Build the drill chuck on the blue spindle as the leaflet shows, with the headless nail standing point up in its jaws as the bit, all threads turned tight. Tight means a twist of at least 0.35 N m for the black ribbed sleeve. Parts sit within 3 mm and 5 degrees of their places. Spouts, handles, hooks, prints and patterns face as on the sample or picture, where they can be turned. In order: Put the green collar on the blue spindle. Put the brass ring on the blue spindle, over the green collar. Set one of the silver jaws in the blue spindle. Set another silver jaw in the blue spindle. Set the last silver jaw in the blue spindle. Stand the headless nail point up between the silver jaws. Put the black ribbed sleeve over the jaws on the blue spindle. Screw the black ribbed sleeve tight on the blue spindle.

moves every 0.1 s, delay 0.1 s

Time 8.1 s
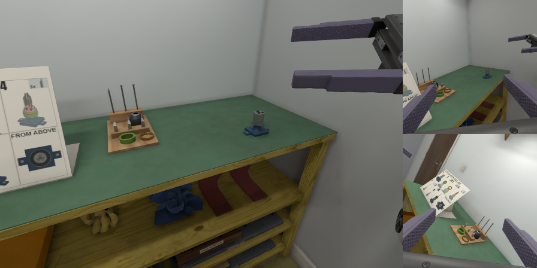C528 R538509339405507531525460588128e603579308 L424516274550507586586490450128e386582192 E468528

hold
R500498500 L500498500
R500494500e500494500 L500494500e500494500
R500489500e499489500 L500488500e501489500
R500483500e499484500 L500483500e501483500
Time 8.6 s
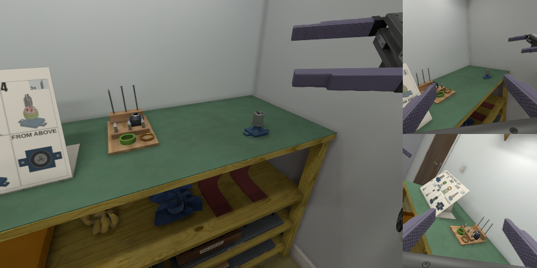C528 R538509339405507531525460588128e603579308 L424516274550507586586490450128e386582192 E468528

R500479500e501479500 L500479500e499479500
R500474500e503474501 L500474500e497474500
R500475500e502475501 L500475500e498475500
R500478500e500479500 L500479500e500479500
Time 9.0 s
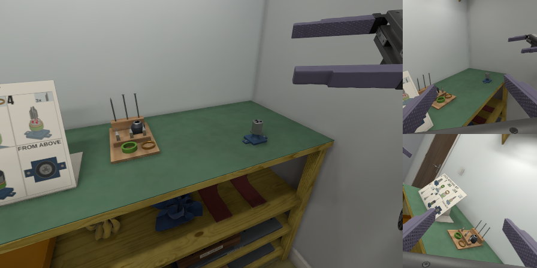C528 R538507339405507531525460588128e604577308 L424514274551507586586490450128e385581192 E468528

R500480500e500480500 L500481500e501481500
R500480500e500480500 L500480500e500480500
R500481500e499481500 L500481500e500481500
R500480500e500481500 L500480500e500481500
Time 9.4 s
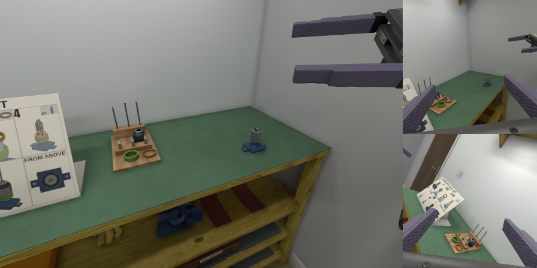C528 R538507339405507531525460588128e604577308 L424514274551507586586490450128e385581192 E468528

R500480500e500480500 L500479500e500480500
R500479500e500479500 L500479500e500479500
R500480500e500480500 L500480500e500480500
R500481500e500481500 L500481500e500481500
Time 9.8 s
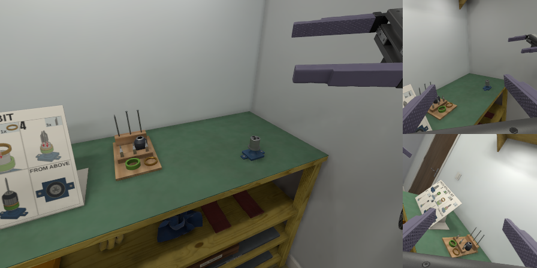C528 R538507339405507531525460588128e604577308 L424514274551507586586490450128e385580192 E468528

R500481500e500482500 L500481500e500482500
R500482500e499482500 L500482500e501482500
R500482500e499482500 L500482500e501482500
R500481500e500481500 L500481500e501481500
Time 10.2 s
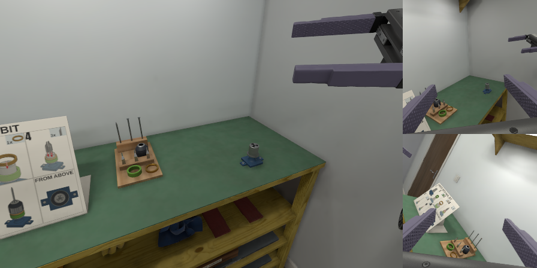C528 R538507339405507531525460588128e604577308 L424514274550507586586490450128e385581192 E468528

R500482500e499482499 L500482500e501482500
R500485500e497485499 L500485500e503485499
R500491500e497491499 L500491500e503491499
hold
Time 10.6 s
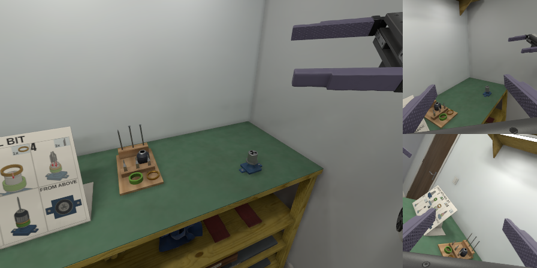C528 R538509339405507531525460588128e603579308 L424516274550507586586490450128e386582192 E468528

hold
R500499500
hold
hold
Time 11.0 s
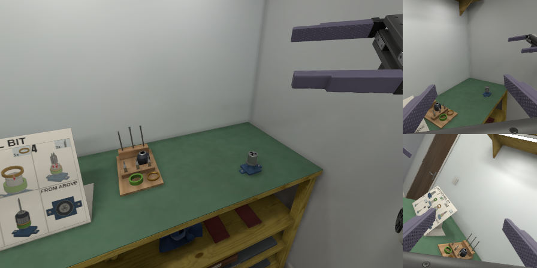C528 R538509339405507531525460588128e603579308 L424516274551507586586490450128e386582192 E468528

B500500501
B502500506
B505500516
B509500527
R498500501 L499500500 B513500537
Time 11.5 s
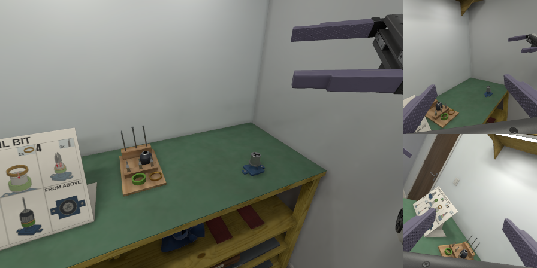C528 R538509339405507531526460588128e601579309 L424516274550507586586490450128e386582191 E468528

B516501546
B518501554
B520501561
R499500500 B522501568
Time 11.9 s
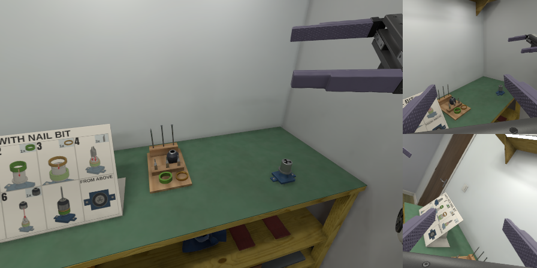C528 R538509339405507531525460588128e600579311 L424516274550507586586490450128e386582189 E468528

L499500500 B524502573
B525502576
B526502577
B526502578
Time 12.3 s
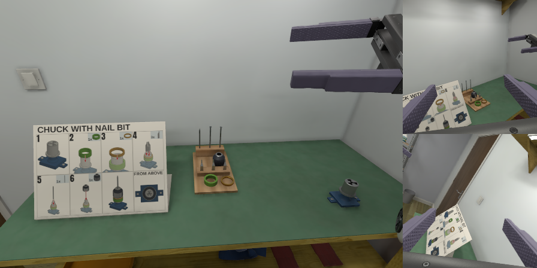C528 R537509339405507531525460588128e600579311 L423516274550507586586490450128e386582189 E468528

B525502577
B524502574
B523501570
B522501565
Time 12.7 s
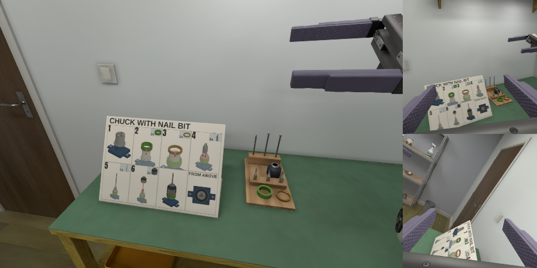C528 R537509339405507530525460588128e600579311 L423516274550507586586490450128e386582189 E468528

L501500500 B519501558
B517501551
B514501542
B511500532
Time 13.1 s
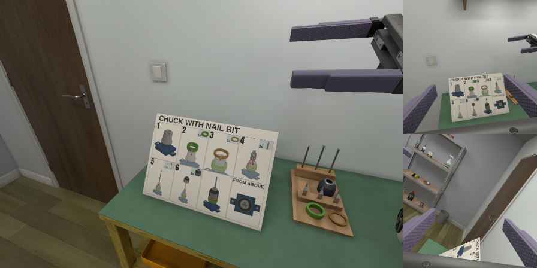C528 R537509339405507530525460588128e602579309 L424516274550507586586490450128e386582190 E468528

B507500522
R502500499 L502499500 B503500512
R502499499 B501500501
L501500500 B503500490
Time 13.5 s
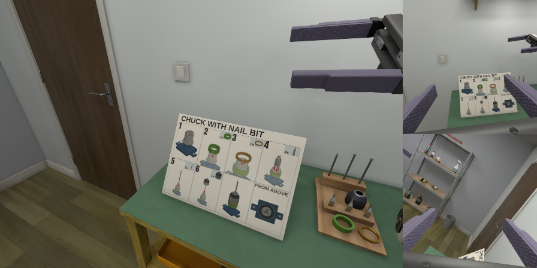C528 R538509339405507531525460588128e604579307 L424516274551507586586490450128e386582192 E468528

R501500500 L500500501 B507500479
R500501501 B511500468
L500500502 B515499458
R501500500 B518499449
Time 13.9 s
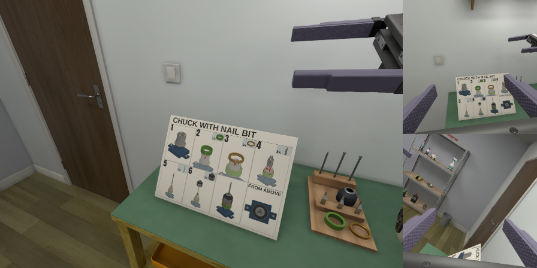C528 R538509339405507531526460588128e605579307 L424516274550507586586490450128e385582195 E468528

B520499442
B522499435
R501500500 B523499429
B525498425
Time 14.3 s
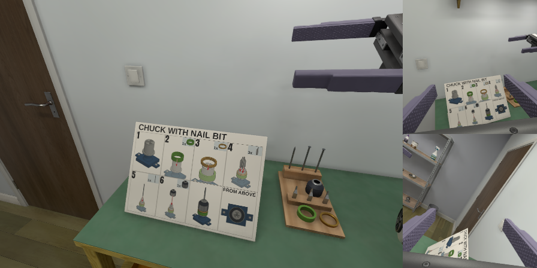C528 R538509338405507531526460588128e605579306 L424516275551507586586490450128e385582197 E468528

B526498423
L501500501 B526498423
B525498423
B525498425
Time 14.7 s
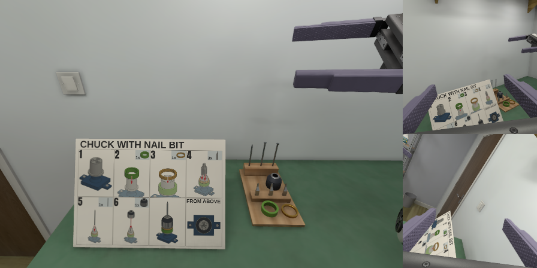C528 R538509338405507531525460588128e605579306 L424516275551507586586489450128e385582197 E468528

B524498429
B522499435
B519499442
B517499449
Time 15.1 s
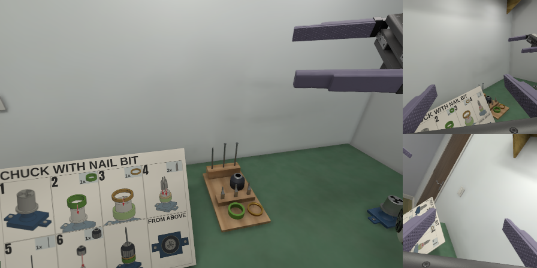C528 R538509338405507531526460588128e605579306 L424516275551507586586490450128e385582195 E468528

B514499458
R499500500 L499500499 B511500468
B507500478
R499500499 B503500489
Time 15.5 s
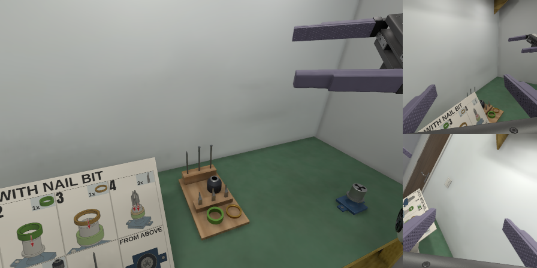C528 R538509338405507531525460588128e604579307 L424516274551507586586490450128e386582192 E468528

R499500500 L500500499
hold
hold
hold
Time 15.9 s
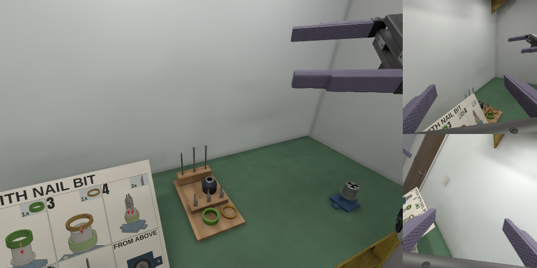C528 R538509339405507531525460588128e603579308 L424516274551507586586490450128e386582192 E468528

hold
E490504
E465513
E434525
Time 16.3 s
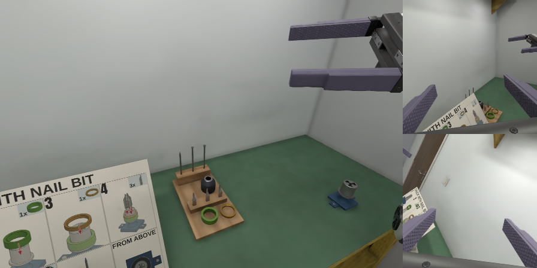C529 R533509340404507526521460589128e600578312 L422516271546507588588490454128e388582186 E465529

E413533
E413534
E435525
hold
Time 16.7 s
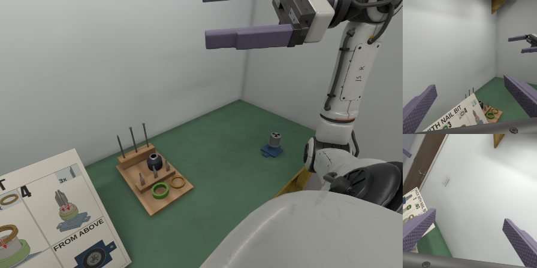C537 R493506345401507491489460591128e565576342 L413513242513507599599490488128e410579151 E445537

hold
hold
hold
hold
hold
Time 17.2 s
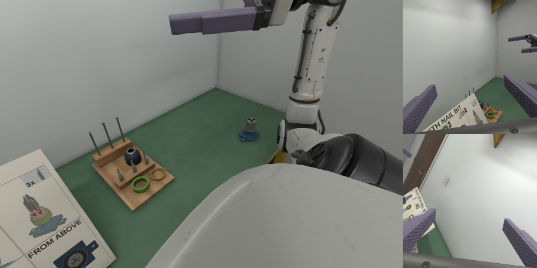C538 R487506345401507486485460590128e559575345 L412513237508507599599490493128e414579146 E442538

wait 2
R498501500
R496501500498499499500
R493502499497499498500e497498502
R490503499497499497500e494498503
R487504498496499497500e493497504
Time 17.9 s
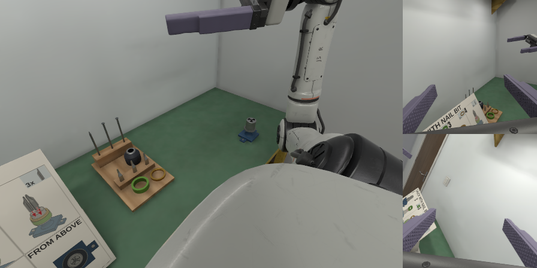C538 R484506344402509485483463591128e558575346 L412513237508507599599490493128e414579146 E442538

R485505498495499496500e494497504
R483506498494498495500e494496504
R481507497493498494500e492494505
R479509496493499493500e491495505
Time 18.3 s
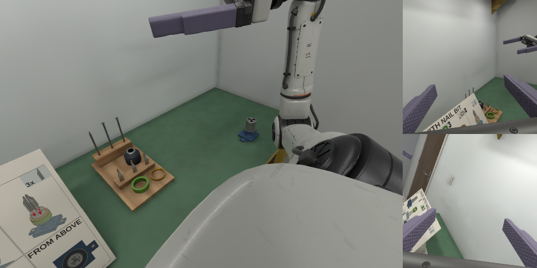C538 R477509343403514481478472593128e555573348 L412513237508507599599490493128e414579146 E442538

R477510495493499492500e490493506
R476511494492499492500e488492506
R474513494492499491500e489492506
R473515493492500490500e488490506
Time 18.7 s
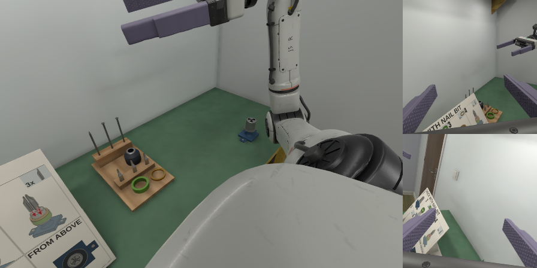C538 R467513341406524477474486595128e550569351 L412513237508507599599490493128e414579146 E442538

R473516493492501489500e489490506
R474518492493502489500e489489505
R474520493493502488500e490488505
R475522493493503487500e490488505
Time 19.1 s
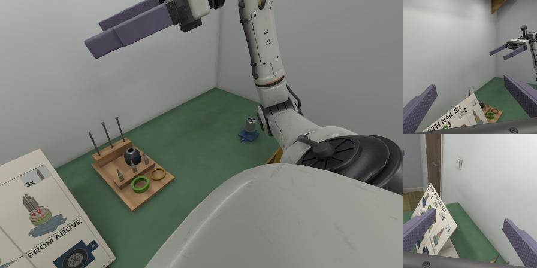C538 R455521337411537475474502597128e545564353 L412513237508507599599490493128e414579146 E442538

R476524494494505487500e490487505
R477525495495506487500e491486505
R479527496495507486500e492484505
R482528498496508486500e492485504
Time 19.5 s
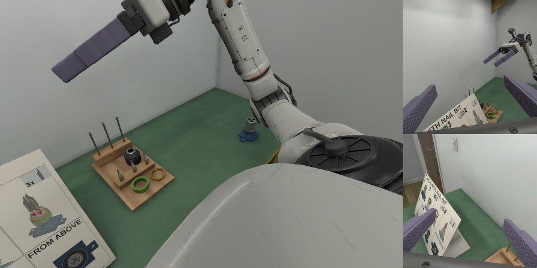C538 R444532335418553478483515597128e541557355 L412513237508507599599490493128e414579146 E442538

R484529500497508487500e493486503
R486530503497509487500e496485503
R489530506498511487500e497484503
R492530508499512488500e498485502
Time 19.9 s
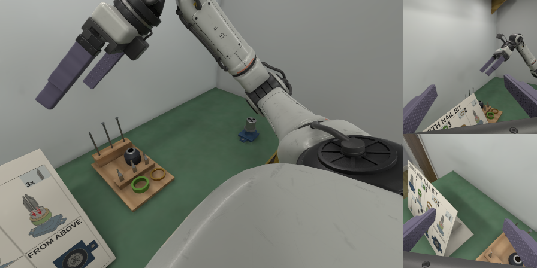C538 R437545336429569485501522598128e538550357 L412512237508507599599490493128e414579146 E442538

R495529510500512489500e496486501
R497529512500512489500e497485501
R499528514501512490500e498486501
R502525516502512491500e500487501
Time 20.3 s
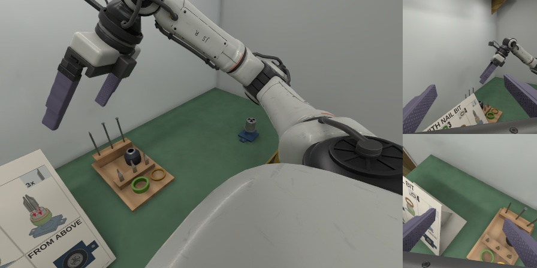C538 R435558340440580497523520595128e537544357 L412513237508507599599490493128e414579146 E442538

R504524517502513491500e500487501
R506522518502513492500e500487500 Le501500499
R507520518502512493500e501488500 Le500500499
R508518518502511494500e503491500
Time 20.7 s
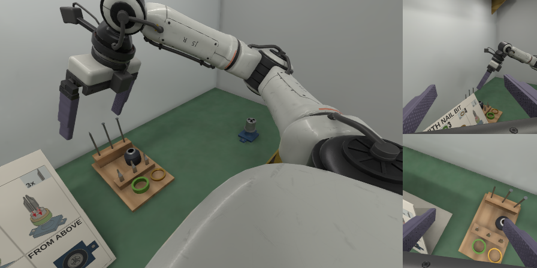C538 R437569348452587511543513589128e537539357 L412513237508507599599490493128e414579146 E442538

R508516517503510495500e501490499
R508514517503510495500e502492500
R509512516502509496500e502494500
R508511513502507496500e503493500
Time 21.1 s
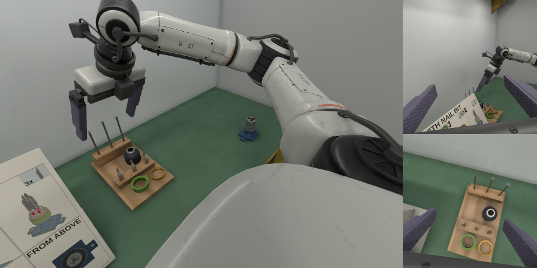C538 R441575356461590521557506582128e538535357 L412513237508507599599489493128e415579146 E442538

R508509512502506497500e501493499
R506506510502506498500e500494499
R505504507502504498500
R504503505501503499500
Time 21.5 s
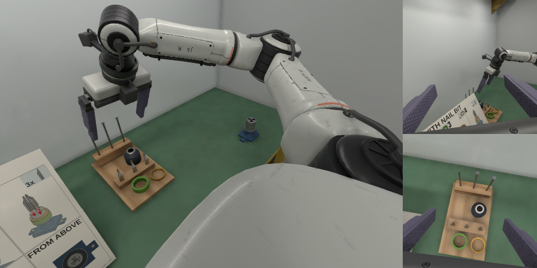C538 R444579361467591527565501576128e538532357 L412513237508507599599490493128e414579146 E442538

R502502503
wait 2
R500500500
hold
R499500500
R497500499 B500500498
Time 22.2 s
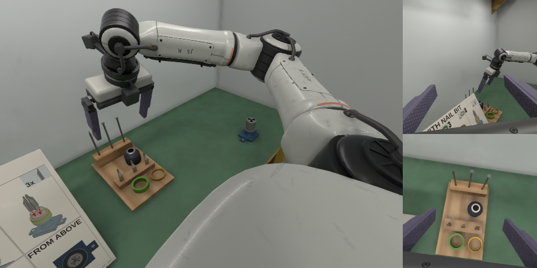C538 R444579362468591528566500575128e538533357 L412513237508507599599490493128e414579146 E442538

R497500498500499500500 L500500502 B500500495
R496500498 L501500504500501500500 B500500491
R495500497500499500500 L501500505500502500500 B500500487
R492500496500498500500 L501500505 B500500484
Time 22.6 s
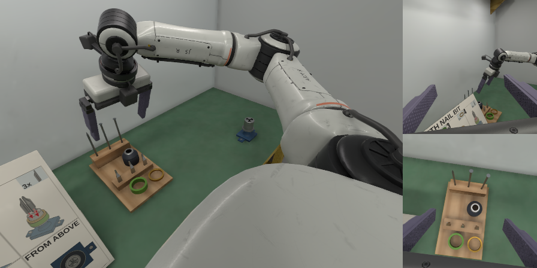C538 R443579361468591528565500576128e537533357 L412513238509507599599490492128e413579147 E442538

R489500495500498500500 L501500505500501500500 B500500482
R487500493500497500500 L501500505500501500500 B500500481
R485500491500497500500 L500500504500501500500 B500500479
R484500491500497500500 L500500502500501500500 B500500479
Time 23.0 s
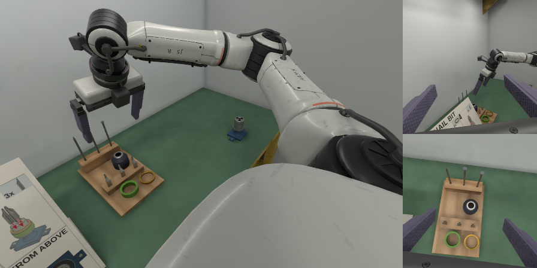C538 R438580358467591526562500578128e532532357 L413513240511507599599489490128e412578149 E442538

R483500490500496500500 L500500501 B500500479
R482500489500496500500 B500500480
R483500489500496500500e484494497 L500500499 B500500482
R484500489500496500500e486495497 L500500498 B500500485
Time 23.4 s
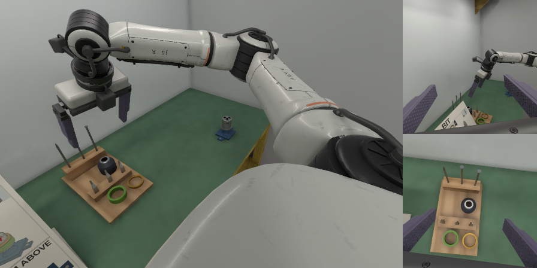C538 R430580353466591524558500581128e525531355 L413513241512507599599490489128e412578149 E442538

R485500490500497501500 L500500497500499500500 B500500487
R487500491500497501500 L499500496 B500500490
R489499493 L499500495500498500500 B500500494
R491499493500498500500 L499500494
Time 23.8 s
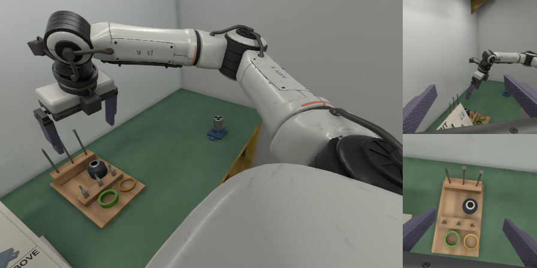C538 R424579349464591523554500584128e519530354 L412512239510507599599490490128e413578147 E442538

R493500494500498500500 L499500494500499500500
R495500496 L499500496500499500500
R496500498 L500500498
hold
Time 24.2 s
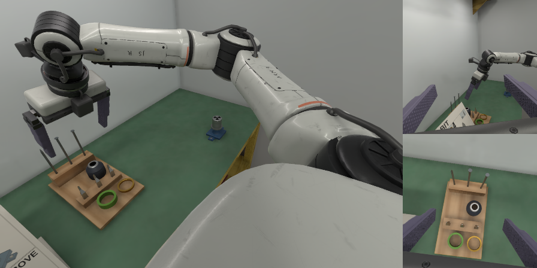C538 R421579347464591522552500585128e516530354 L412513237508507599599489493128e414578146 E442538

hold
R500501500
R502508498500503500500
R504517495499506499460
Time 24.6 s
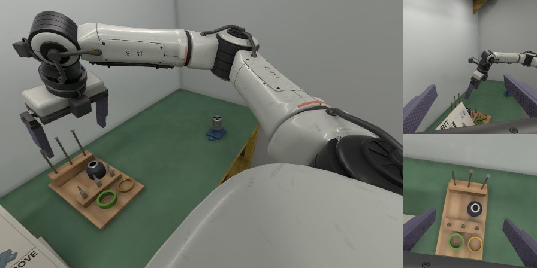C538 R421581347464591523554500584128e516531354 L412513237508507599599489492128e414578146 E442538

R509526487499510499460
R515532479499515499460
R518538474499520498500
R518541474498522498460
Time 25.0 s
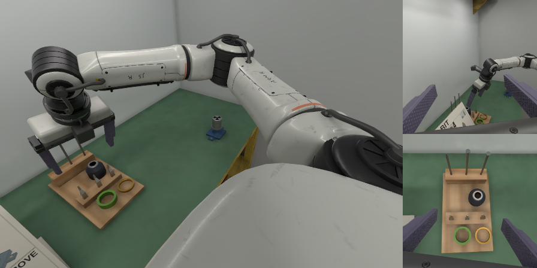C538 R427594339472592528571500570100e513535353 L412512237508507599599489492128e414578146 E442538

R515543480499520499460
R510541488500517500500
R506532494500512500500
R502521498500507500500e493506497
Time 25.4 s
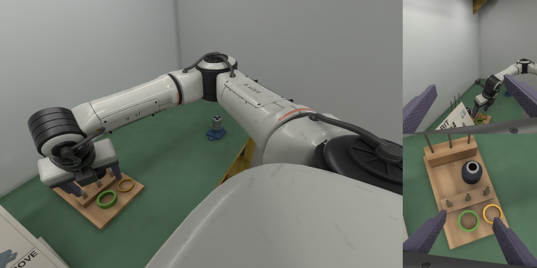C538 R432611333480592534587500550088e507543351 L412512237508507599599489492128e414578146 E442538

R500511499
R500503500500501500500
hold
hold
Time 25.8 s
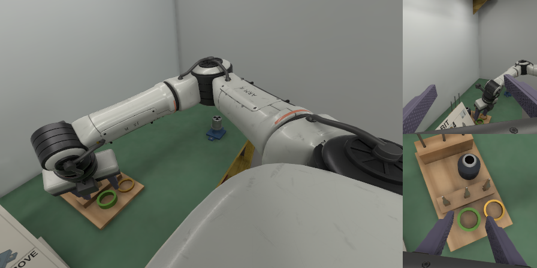C538 R432614332481592535588500547060e506543351 L412512237508507599599489492128e414578146 E442538

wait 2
R500508500
R500517500
R500521500
R499519500
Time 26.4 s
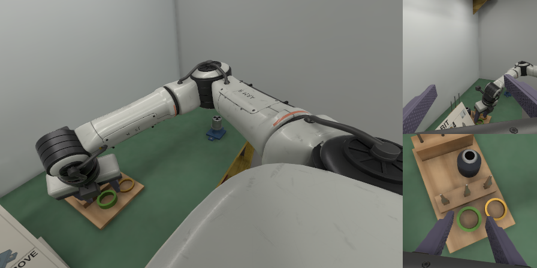C538 R432620332481592535588500547060e506546350 L412512237508507599599489492128e414578146 E442538

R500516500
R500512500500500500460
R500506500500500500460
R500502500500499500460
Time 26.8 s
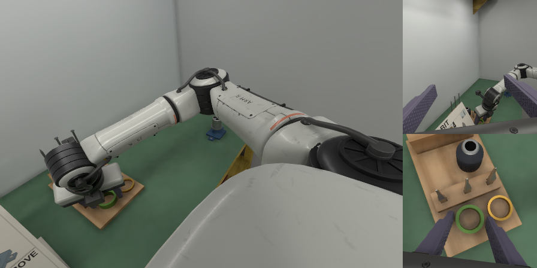C538 R432625332482592535588500547052e506548350 L412512237508507599599489492128e414578146 E442538

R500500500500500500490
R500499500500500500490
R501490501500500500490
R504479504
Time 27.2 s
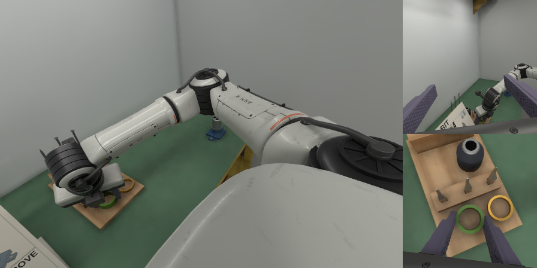C538 R432624333481592535588500548051e506548350 L412513237508507599599489492128e414578146 E442538

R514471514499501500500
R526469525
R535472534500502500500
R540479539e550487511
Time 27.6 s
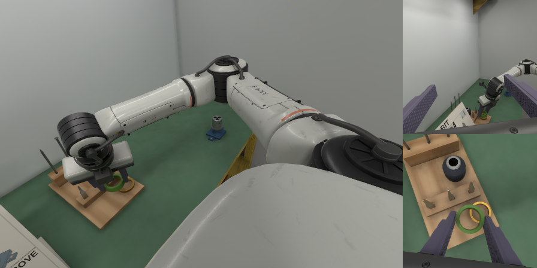C538 R442611343481592534589501546051e520542355 L412512237508507599599489492128e414579146 E442538

R541484541500502499500
R542487542500502499500
R543490543500502499500
R543491543500502500500
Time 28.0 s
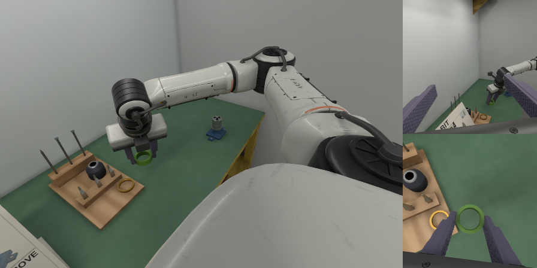C538 R461605361483592535590500544051e545540357 L412513237508507599599489492128e414579146 E442538

R543493542500503500500
R543494542
R543496543501502499500
R543497543501503499500
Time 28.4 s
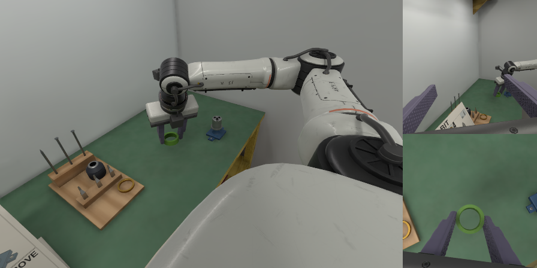C538 R480603380484592535591500541051e565540352 L412513237508507599599489492128e414579146 E442538

R543497543
R544498543500502500500
R544500543500502500500
R543501542501502500500e518502489
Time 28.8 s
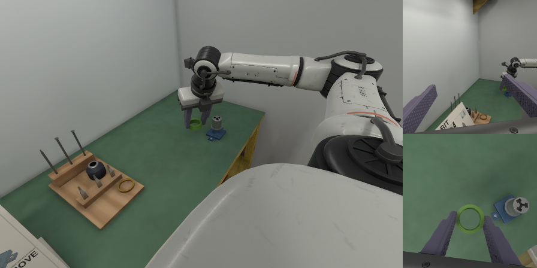C538 R499602399485592535593500538051e578540346 L412513237508507599599489492128e414579146 E442538

R541502540501502500500e513503491
R537504536e509502494
R527506527e504501497
R516508516501501500500e502500499
